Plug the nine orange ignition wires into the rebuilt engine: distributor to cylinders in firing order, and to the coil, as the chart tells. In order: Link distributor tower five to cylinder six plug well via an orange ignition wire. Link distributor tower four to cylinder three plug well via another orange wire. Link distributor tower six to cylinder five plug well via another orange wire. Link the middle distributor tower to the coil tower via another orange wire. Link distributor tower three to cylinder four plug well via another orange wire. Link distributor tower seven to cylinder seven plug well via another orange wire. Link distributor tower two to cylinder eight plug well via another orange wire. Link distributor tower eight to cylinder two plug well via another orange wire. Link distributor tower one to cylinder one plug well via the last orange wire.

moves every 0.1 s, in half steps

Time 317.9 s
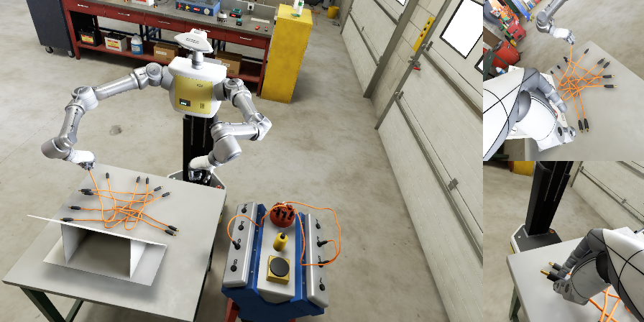C542 R337779516490598515586501551000t517539633i518560635m507549568r489546560e323715577 L484719458503600503599498488016t515472634i517427635m507453580r489457571e542691526

R501494502t502531485
Rt502531485
Rt502531485
Rt502531485
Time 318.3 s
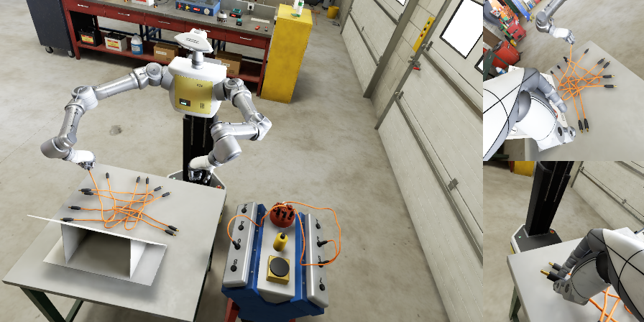C542 R337779516490598515586501551000t517539633i518560635m507549568r489546560e323714577 L484719458503600503599498488016t515472634i517427635m507453580r489457571e542691526

Rt502531485
R501498504t502531485 B504497500
Rt502531485 B513489500
Rt502531485 B524479500
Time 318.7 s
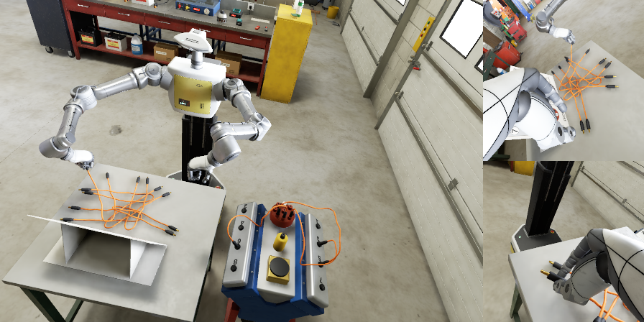C542 R335778514490598514586502551000t517539633i518560635m507549568r489546560e321714575 L482718456502600502599498488016t515472634i517427635m507453580r489457571e540691524

Rt502531485 B532471500
Rt502531485 B536468500
Rt502531485 B534470500
Rt502531485 B527476500
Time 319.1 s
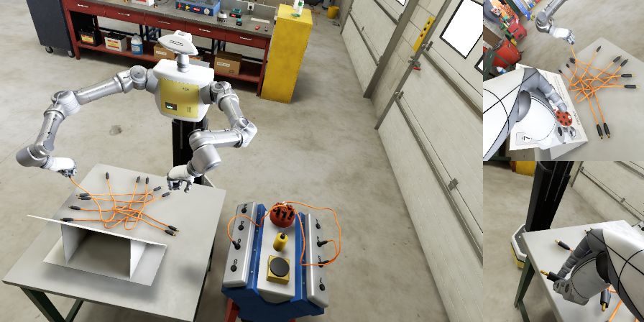C542 R318780500491598515586500551000t517539633i518560635m507549567r489546560e307714563 L465720442503600503599497488016t515472634i517427635m507453580r489457571e526691512

Rt502531485 B516486500
Rt502531485
Rt502531485
Rt502531485
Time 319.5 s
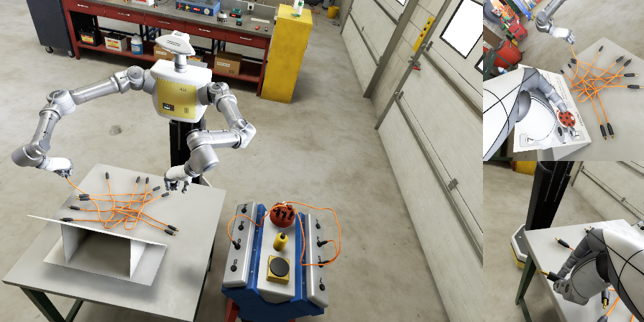C542 R317778499490598515586501551000t517539633i518560635m507549567r489546560e302714560 L465718441502600503599498488016t515472634i517427635m507453580r489457571e523691509

Rt502531485
Rt502531485
Rt502531485
Rt502531485
